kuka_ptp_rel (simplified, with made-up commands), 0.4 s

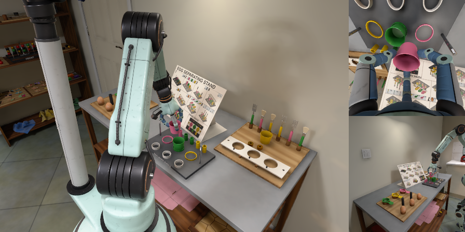R joints -39 30 109 -29 36 2, 418 266 952, 21 -13 -97, 50 86 0, 51, tips 0 -33 146, 29 17 146, -29 17 146. Torso joints 309. Base. Camera -199 -378 1596, 57 60 -55, 71 -70 -2

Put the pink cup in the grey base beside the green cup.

PTP_REL {A1 -4.04, A2 5.93, A3 -2.77, A4 -2.53, A5 -0.74, A6 8.31}
GRIP(36.1)
